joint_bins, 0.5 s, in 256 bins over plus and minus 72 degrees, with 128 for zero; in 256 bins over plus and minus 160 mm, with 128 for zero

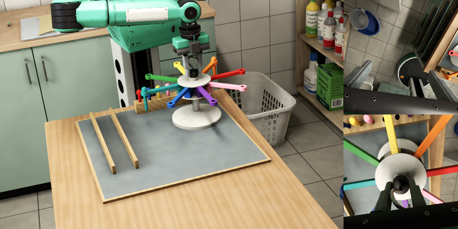R joints 106 26 -100 101 -76 85 82, 553 -54 1047, 1 0 -100, 13 99 0, 31. L joints 131 52 -109 91 -65 104 -142, 569 348 1238, 0 0 -100, 0 -100 0, 110. Torso joints 625. Base. Camera 2109 -819 1794, -81 35 -46, 44 89 -9

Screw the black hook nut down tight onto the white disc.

129 128 127 128 128 127 142 50 128 128 128 128 128 128 128 255 128 128 128 128
